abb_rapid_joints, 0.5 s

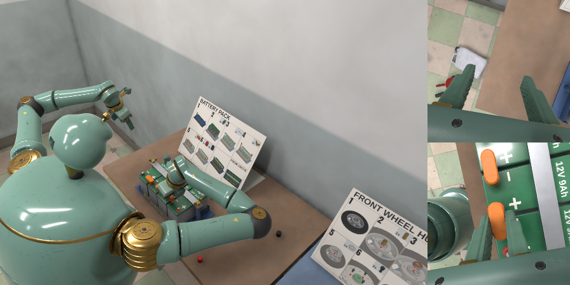R joints 94 43 -79 136 -125 92 -10, 386 -73 919, 10 37 -93, 97 -26 0, 18. L joints 118 60 -95 107 -128 102 5, 563 317 990, 34 5 -94, -17 -98 -12, 60. Torso joints 229. Base. Camera -185 -624 1800, 66 42 -62, 55 -84 2
T_ROB_R: MoveAbsJ [93.7,43.4,-78.7,136.0,-125.0,91.8,-10.3], vmax, fine, tool0;
T_ROB_R: g_MoveTo 18.0;
T_ROB_L: MoveAbsJ [118.5,59.9,-95.2,107.2,-128.4,101.5,4.7], vmax, fine, tool0;
T_ROB_L: g_MoveTo 60.1;
Set_torso [228.5];
Set_base [0.0,0.0,0.0];

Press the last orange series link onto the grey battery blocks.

T_ROB_R: MoveAbsJ [92.5,43.2,-79.7,135.8,-126.6,91.1,-9.9], vmax, fine, tool0;
T_ROB_R: g_MoveTo 0.1;
Set_base [0.2,0.0,0.0];
